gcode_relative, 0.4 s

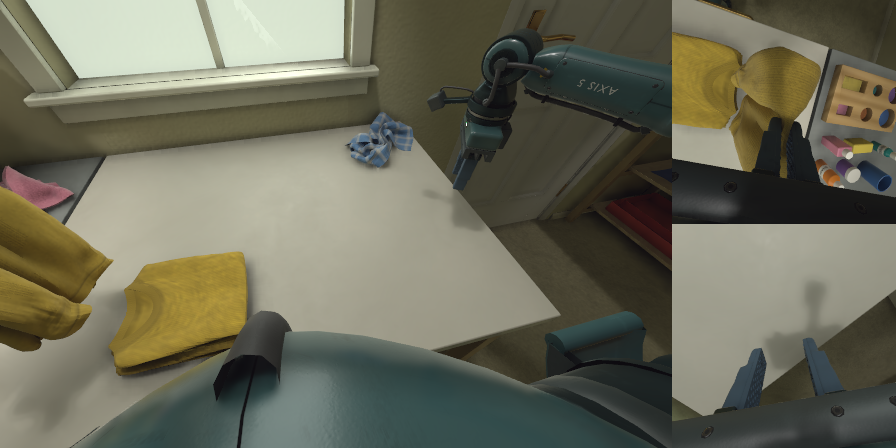R 452 -360 902, -1 0 -100, 87 -50 -1, 40. L 349 316 1040, -21 24 -95, 1 97 25, 8. Base. Head -14 49. Camera 105 -19 1228, 64 -16 -75, -24 -97 0

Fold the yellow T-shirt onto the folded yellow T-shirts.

T2 G91 G1 X-0.6 Y32.9 Z-17.5 A4.8 B0.0 C0.0 S4.3
